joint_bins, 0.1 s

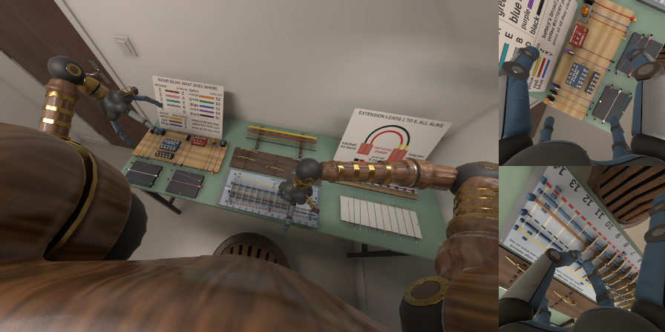R joints 44 75 -120 134 58 -80 8, 397 -99 877, 0 1 -100, 0 100 1, 9, tips 0 -14 180, 142 0 161, 0 14 179, -138 0 164. L joints 95 59 -67 103 79 -104 70, 520 633 1063, 21 -27 -94, -37 -91 18, 195, tips 0 110 179, 110 0 179, 0 -110 179, -110 0 179. Torso joints 407. Base. Camera 99 19 1635, 48 13 -87, 25 -97 0

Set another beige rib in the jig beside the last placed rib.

124 124 134 122 131 125 138 10 128 129 127 129 128 127 128 128 128 127 128 127 128 128 128 128 128 128 128 255 128 128 128 128 128 128 128 128 128 128 128 128 128 128 128 128
